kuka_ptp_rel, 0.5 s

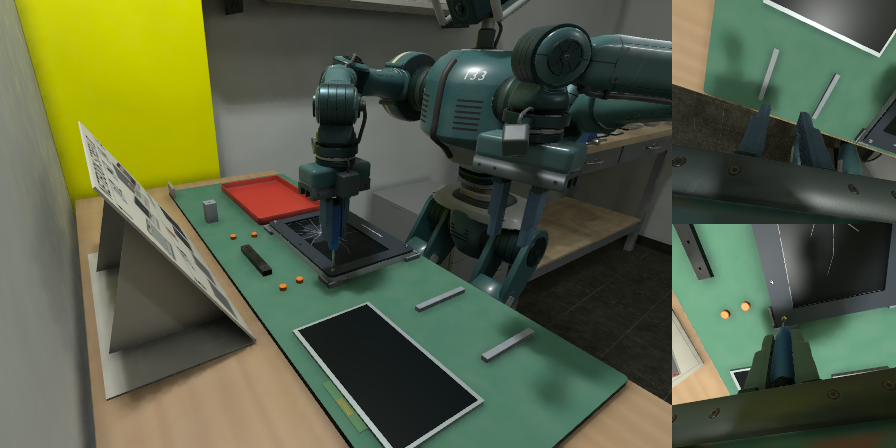R joints 97 -20 -103 39 -73 86 -35, 512 134 107, 0 0 -100, -100 -3 0, 17. L joints 131 74 -121 108 -77 95 -139, 397 378 181, 0 0 -100, 15 -99 0, 30. Torso joints 384. Base. Camera 834 639 392, -49 -77 -41, -84 53 2

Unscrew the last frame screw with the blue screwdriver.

R: PTP_REL {A1 -1.14, A2 -0.10, A3 2.69, A4 -0.50, A5 -3.15, A6 1.09, A7 -56.12}
R: GRIP(0.0)
